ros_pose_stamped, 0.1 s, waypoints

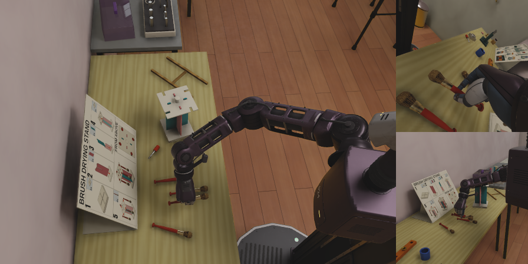R 486 -59 68, 3 -3 -100, -35 94 -4, 2, tips 13 28 104, 14 48 105, 6 37 53, -8 34 48, -18 35 43. Base. Camera 440 399 1240, 4 -53 -84, -99 -16 5
pose: {position: {x: 0.4859, y: -0.0586, z: 0.0678}, orientation: {x: -0.176, y: 0.984, z: -0.016, w: 0.014}}
gripper: {position: 0.0020}
thumb: {thumb_x: 0.0126, thumb_y: 0.0281, thumb_z: 0.1043}
index: {index_x: 0.0140, index_y: 0.0485, index_z: 0.1053}
middle: {middle_x: 0.0057, middle_y: 0.0371, middle_z: 0.0533}
ring: {ring_x: -0.0082, ring_y: 0.0343, ring_z: 0.0478}
little: {little_x: -0.0182, little_y: 0.0349, little_z: 0.0433}
base: {forward: 0.0000, left: 0.0000, turn_left: 0.000}

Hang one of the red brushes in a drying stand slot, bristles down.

pose: {position: {x: 0.4922, y: -0.0613, z: 0.0766}, orientation: {x: -0.154, y: 0.986, z: -0.034, w: 0.045}}
gripper: {position: 0.0000}
thumb: {thumb_x: 0.0139, thumb_y: 0.0407, thumb_z: 0.1003}
index: {index_x: 0.0152, index_y: 0.0377, index_z: 0.1012}
middle: {middle_x: 0.0056, middle_y: 0.0371, middle_z: 0.0539}
ring: {ring_x: -0.0083, ring_y: 0.0340, ring_z: 0.0484}
little: {little_x: -0.0176, little_y: 0.0340, little_z: 0.0439}
base: {forward: 0.0001, left: -0.0001, turn_left: 0.000}
